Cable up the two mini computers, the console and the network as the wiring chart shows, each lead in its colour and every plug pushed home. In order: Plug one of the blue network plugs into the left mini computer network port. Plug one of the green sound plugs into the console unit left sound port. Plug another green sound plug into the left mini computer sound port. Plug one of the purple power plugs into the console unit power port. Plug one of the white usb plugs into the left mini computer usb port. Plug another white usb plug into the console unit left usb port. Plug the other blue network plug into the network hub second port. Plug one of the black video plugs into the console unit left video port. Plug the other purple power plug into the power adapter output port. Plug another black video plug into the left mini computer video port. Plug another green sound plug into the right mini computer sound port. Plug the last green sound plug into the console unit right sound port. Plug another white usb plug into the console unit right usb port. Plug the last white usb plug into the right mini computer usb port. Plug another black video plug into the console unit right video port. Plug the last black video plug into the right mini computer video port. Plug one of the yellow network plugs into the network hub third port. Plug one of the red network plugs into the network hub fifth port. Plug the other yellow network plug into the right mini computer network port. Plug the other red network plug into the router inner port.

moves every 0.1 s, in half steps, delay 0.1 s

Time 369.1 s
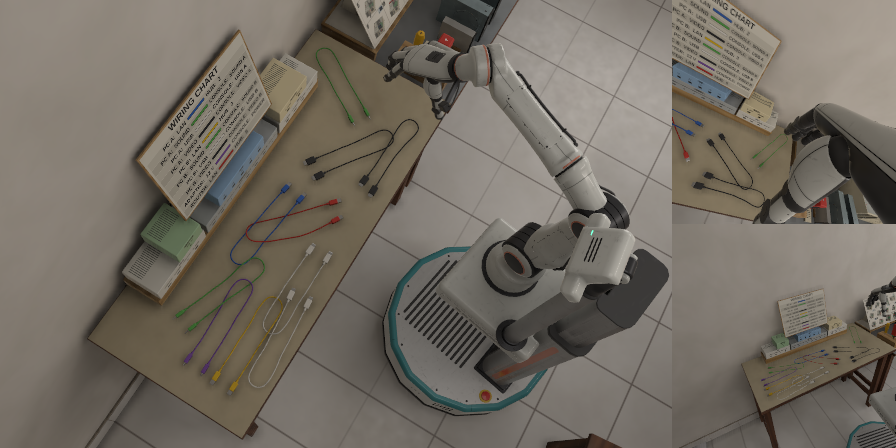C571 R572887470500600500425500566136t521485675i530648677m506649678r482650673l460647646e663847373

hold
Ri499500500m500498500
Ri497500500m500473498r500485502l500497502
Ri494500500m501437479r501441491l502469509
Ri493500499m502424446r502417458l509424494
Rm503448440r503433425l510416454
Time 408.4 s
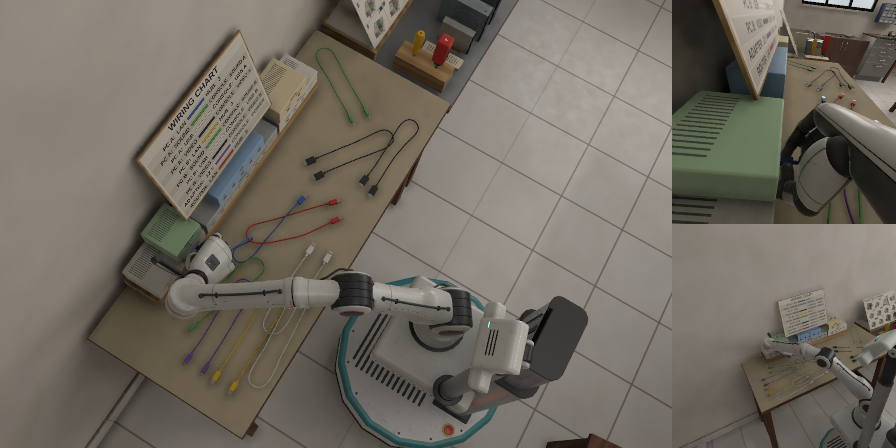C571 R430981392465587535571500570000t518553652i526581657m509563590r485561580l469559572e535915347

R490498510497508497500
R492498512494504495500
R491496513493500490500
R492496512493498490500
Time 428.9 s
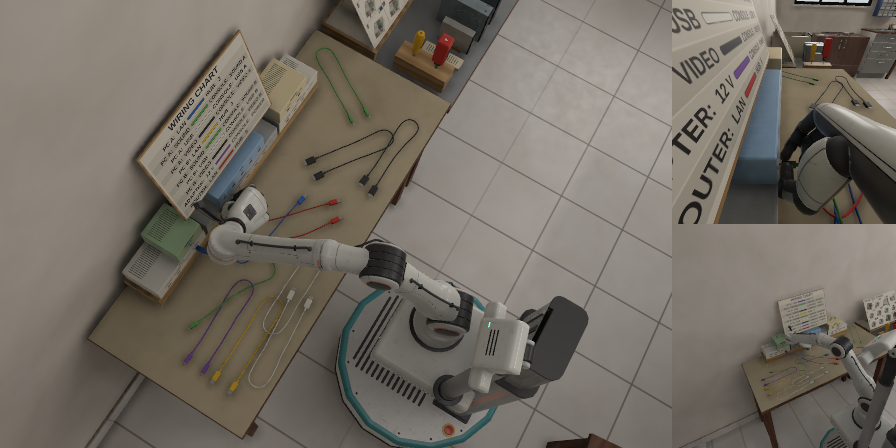C571 R452979430462584538572501569000t519554653i526578658m509564589r485561580l469559573e553897360

R503502503500484497500
hold
hold
hold
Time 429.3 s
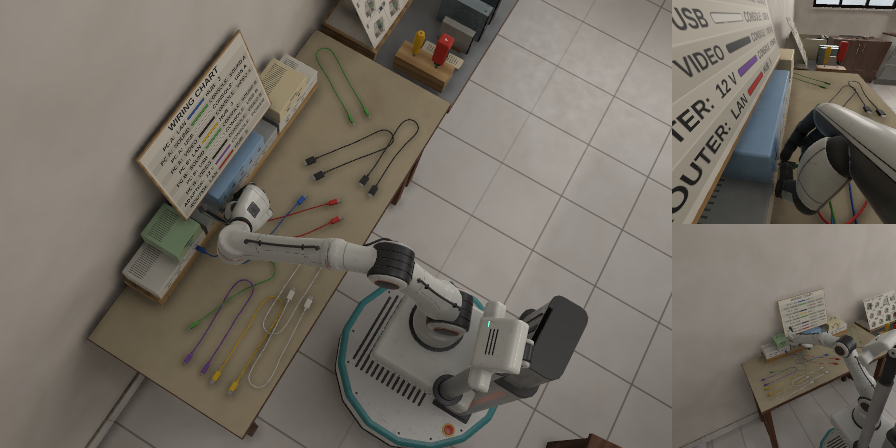C571 R452979430459584535565500576000t519554654i526578658m509564589r485561580l469559573e556895360

R501504501t505514493i503486491
Rt500499500i500499500
Ri500501500
R501502501t499498500i499502500
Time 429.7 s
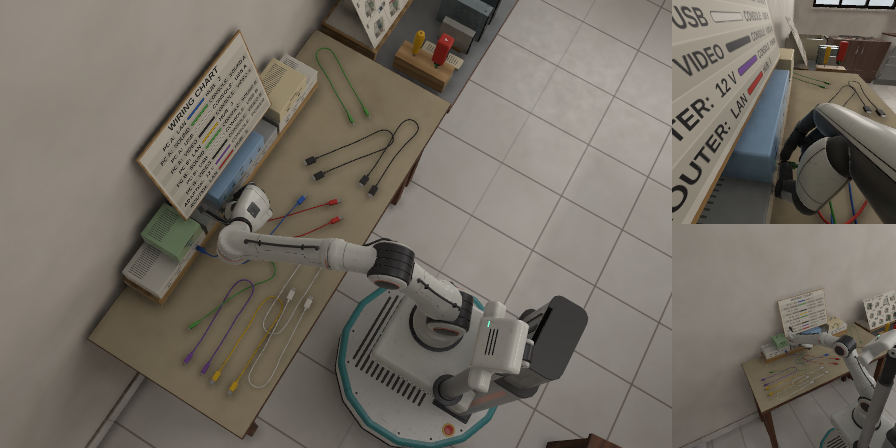C571 R452979430459585535565500576000t520553654i526578658m509564589r485561580l469559573e556895360

R503502500t500498500i500503500
R506502500500498500500t500497500i499504501
R513502495498496496500t502493500i499509499m500498506r500499502l501498503
R520502491494492492500t503494500i499506499m500497510r500497509l501496505
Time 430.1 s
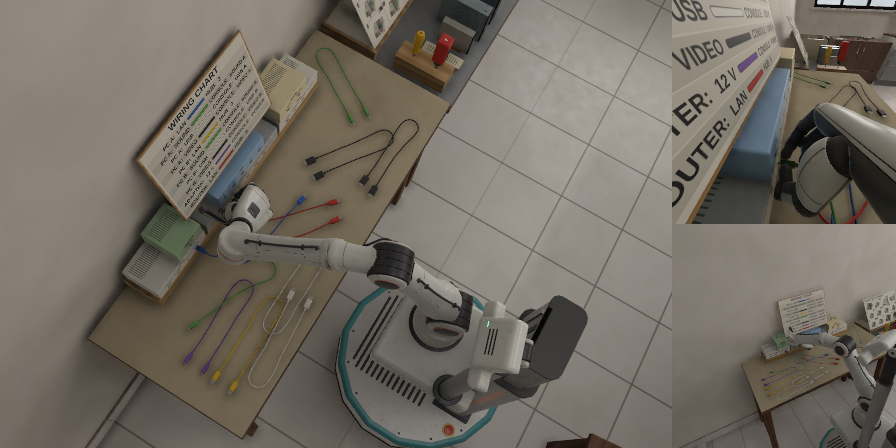C571 R453980430460585534564500577002t520550654i526582658m509564589r485561580l469559573e557895360

R519504488493492490500t504498500i500503499m500497511r500499507l501498507
R520506491493492490500t503501501i500499500m500500509r500499504
R513504495m500500503r500500503l501500502
R507500498m500500503r500500503l501500502
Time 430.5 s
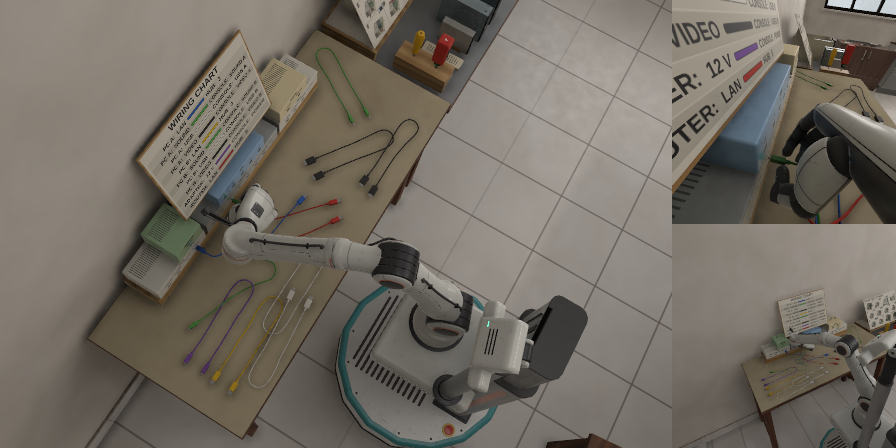C571 R457982427464589528559499580006t524547655i525587657m509561602r485558588l469556580e559893359

Rm499500503r500500503l501500502
Rr500500503l500500502
Rl500500503
Rm500501501r500499502
Rr500499502l501500502
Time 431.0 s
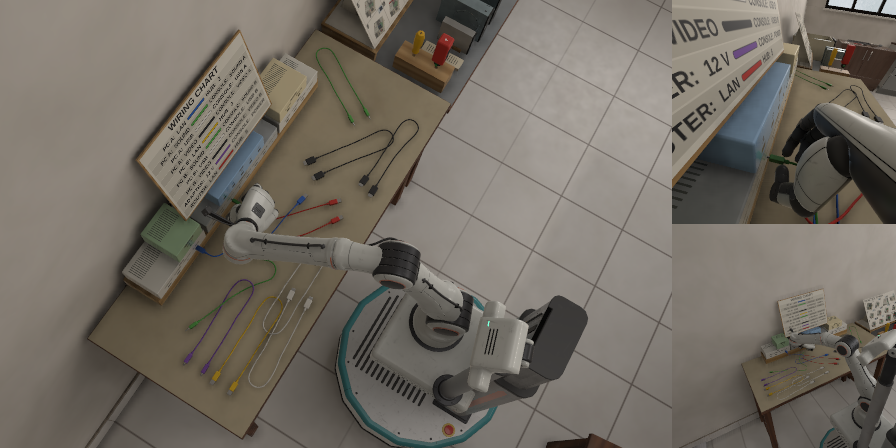C571 R457982427464589527559499580006t524547655i525587657m508561605r486558592l469556583e560893359

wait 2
Rt500505500i500494500
hold
Ri501494500
Rt500503500i501494500
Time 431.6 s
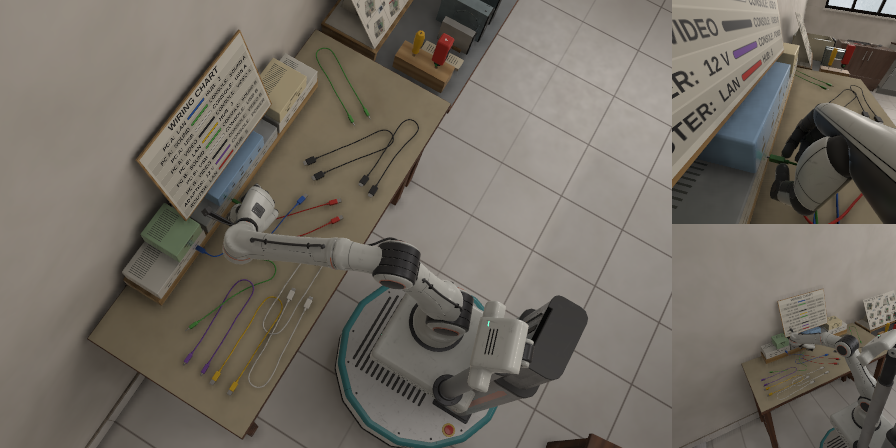C571 R457982427464589527559499580000t524551655i525583657m509562605r486557594l470556585e560893359

Rt500498499i501494499
Rt500500499i500498498
Rt501505497i501496496m500500497r500500497l500500497
Rt501509496i501494496m500499495r500500496l501500496
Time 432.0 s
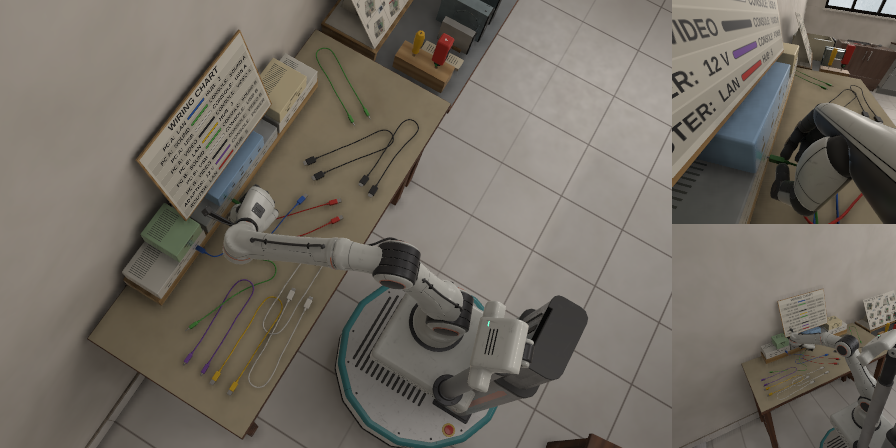C571 R457982427464589527559499580000t524550655i526579657m509562605r486557594l470556585e560893359

Rt501509496i501493496m500500495r500500496l501501496
Ri501492497m500500495r500500496l501501496
R503498500m500500495r500500496l501501496
Rm500500496r500501496
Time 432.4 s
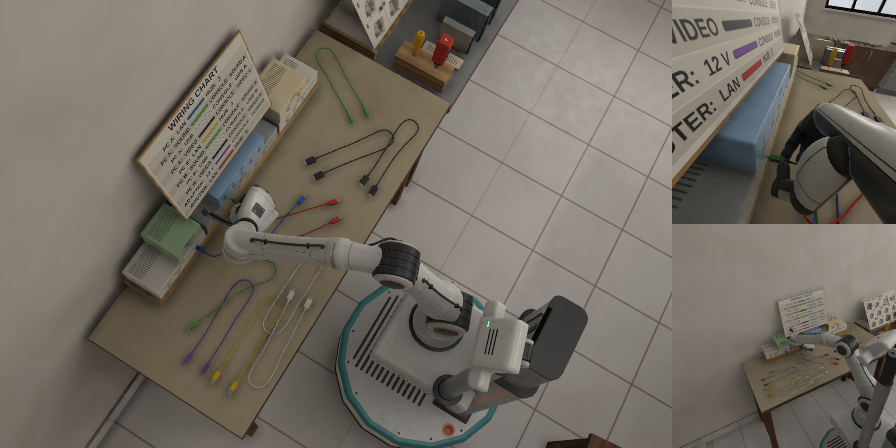C571 R457982427464589527559499580000t524552654i526578656m509562599r486557589l470557580e560893359

Rt501508497m500500496r500501496l500501497
Rm500500496r500501496l500501497
Rm500500496r500501496l500501497
Rm500501496l500501497
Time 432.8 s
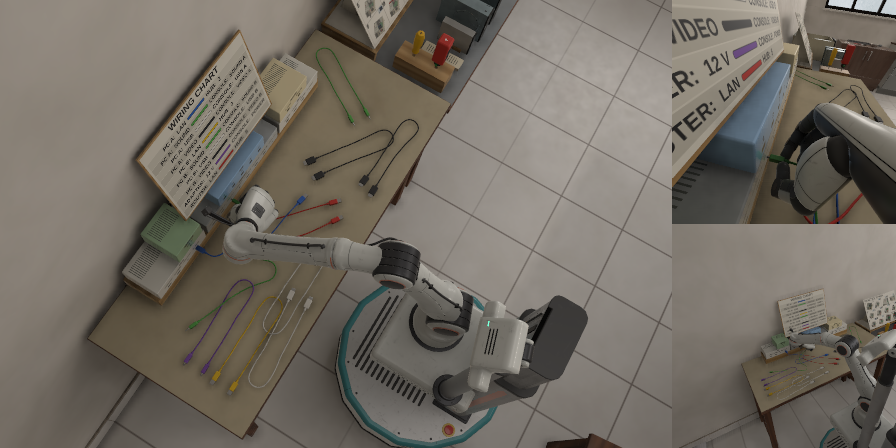C571 R457982427464589527559499580000t524552654i526578657m509562594r486558583l469558576e560893359

Rr499502498
R499498501t502515493i503486492m500501500l501500500
R494498503t504525486i505477485r499501500l501500501
R489498509500504500500t505528484i506474482m500501500r500501500
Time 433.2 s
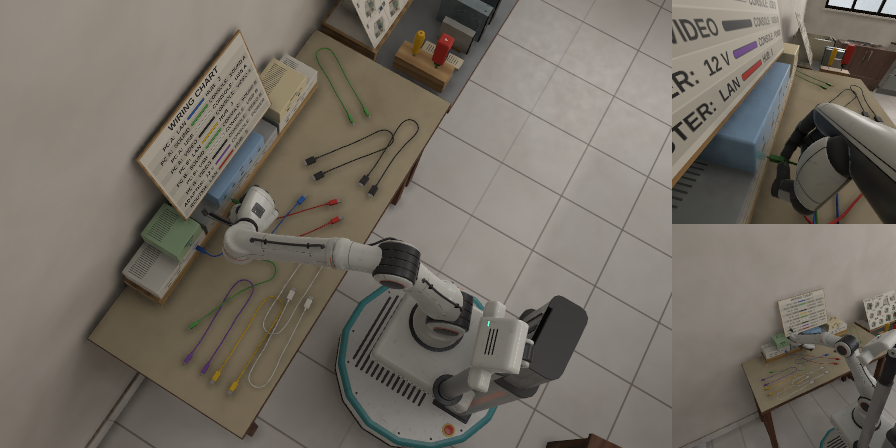C571 R457982427464589527559499580000t524553654i526578656m509563590r486560580l469559573e559893359

R483498512500510500500t505528484i506473482r500501499l500500499
R482496510500512500500t506527485m500501499
R486498506500510500500t508526487
R489498506500510500500i506472481m500500499l500501500
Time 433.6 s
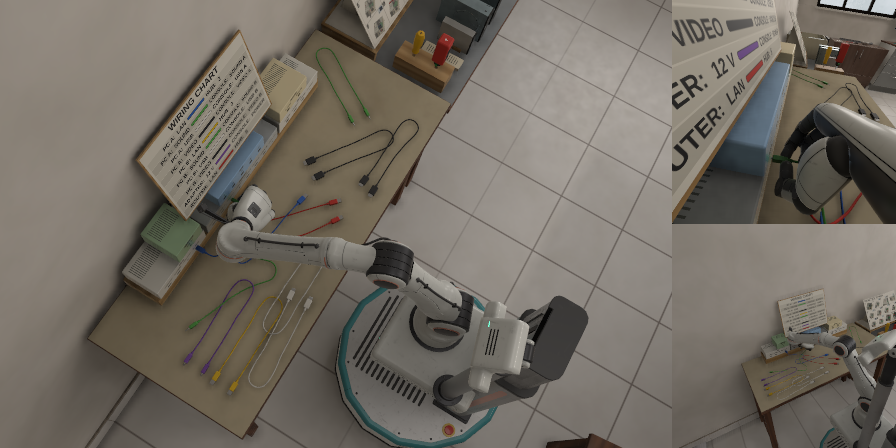C571 R455982428466589530565499576000t521555652i526578656m509564590r486561580l469559573e555896360

R488496507500510500500
R488496507500508500500
R486496509500504500500
R486496509500504500500
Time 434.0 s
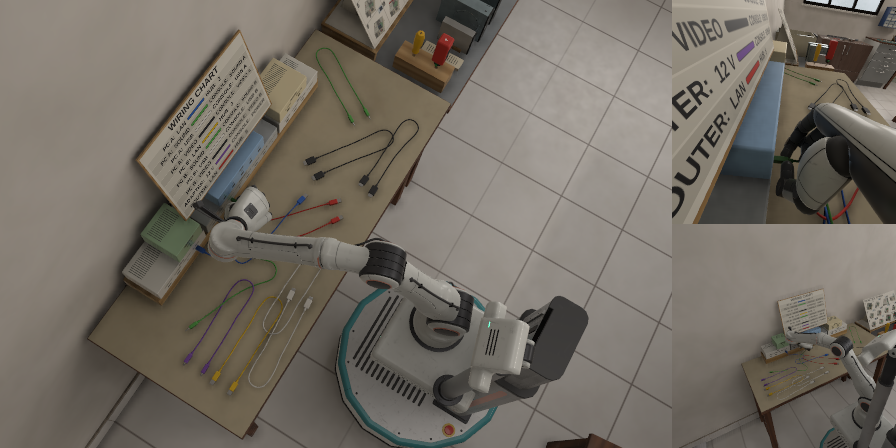C571 R454982428468589532571500571000t519556651i526578656m509564589r486561580l468560573e552898361

hold
hold
hold
R500498503500500500500t506513495i503485492
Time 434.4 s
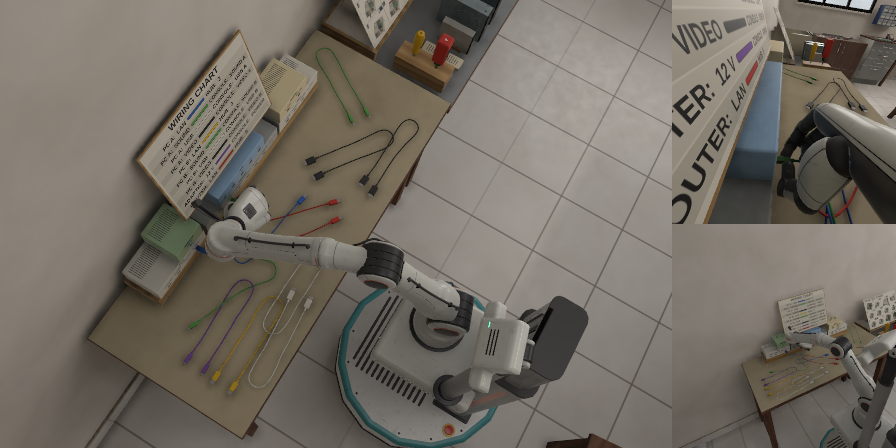C571 R454982429469589533573500569000t518557651i526578656m509564589r486561580l468560573e551899361

Rt501500500i500499500
R496498504t499499500i499500500
R496498504500498497500t499498499i498501499
R504498501t500498500i499501499
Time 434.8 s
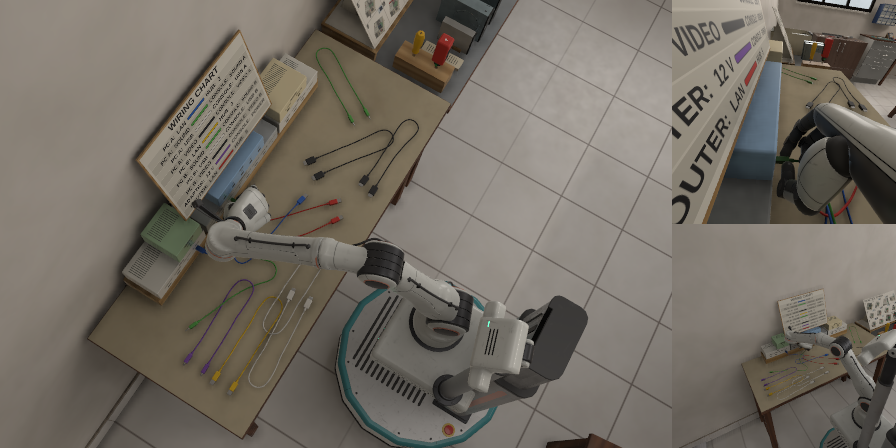C571 R454982429469589533573500568000t517555652i527580658m509564589r486561580l468560573e551899361

R510494495t501498500i500502499
R518476481500496500500t503494502i499506500m500499506r500499502l501497503
R522458465500490500500t505493502i499506499m500499508r500497509l501498504
R510458446500478500500t505496502i499505499m500500508r500499507l501497507
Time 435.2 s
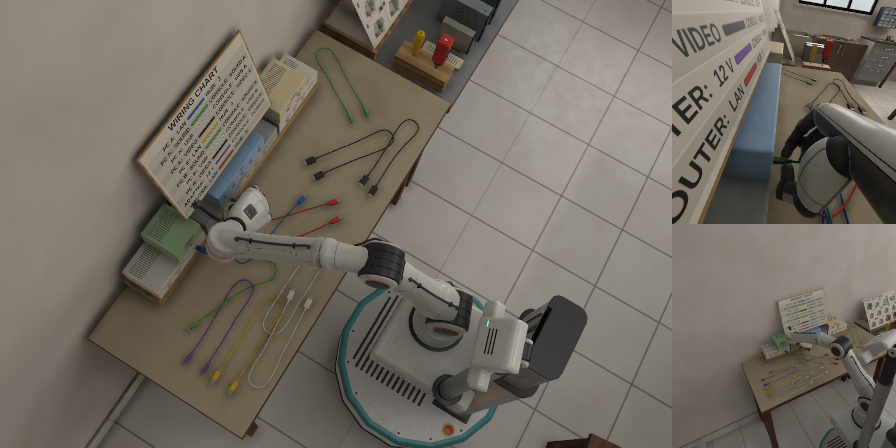C571 R455981427469589533572499570001t518552652i526584657m509563591r486560581l468559573e553897360

R494472431500468500500t503498502i499502500m500500508r500499504l501499505
R483484424500462500500t502498501m500499507r500500503
R482490426500462500500m500499505l501500502
R481492424500462500500r500500503l500500502
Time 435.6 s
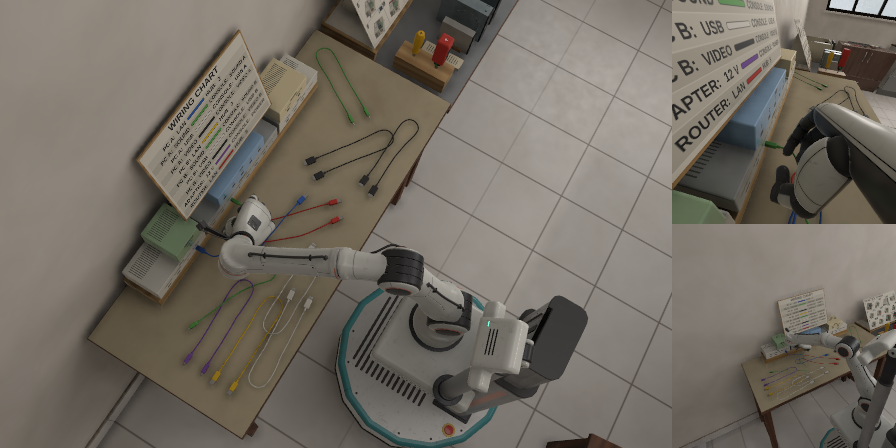C571 R454974413462589526555499584008t523546654i525589657m509562602r486558588l469556580e563890354

R481494427499462501500m500500502r500500503l500500502
R479496426497462500500r500500503l500500503
R479496428499462501500r500499502l501500502
R479496426499462501500r500499502
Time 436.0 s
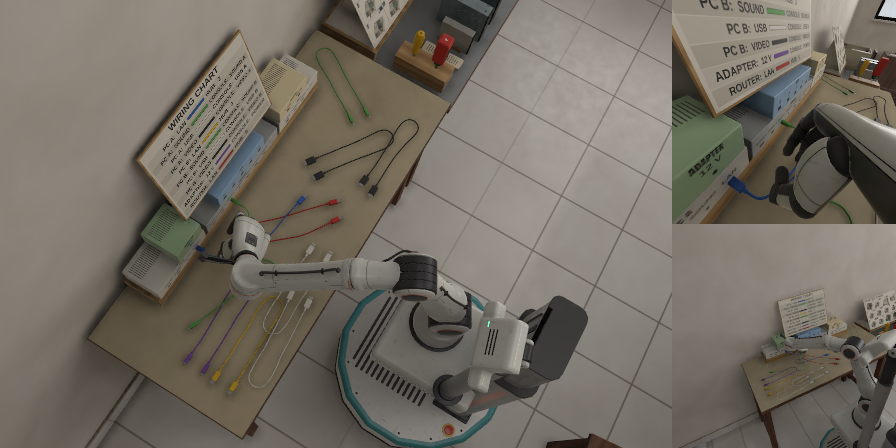C571 R449974396457589514529499596009t524545654i525589657m509561605r486558592l469556583e570886350

R482496428499464501500r500499501l501499501
R479498428499462501500
R478498427497460500500
R479502428497462500500
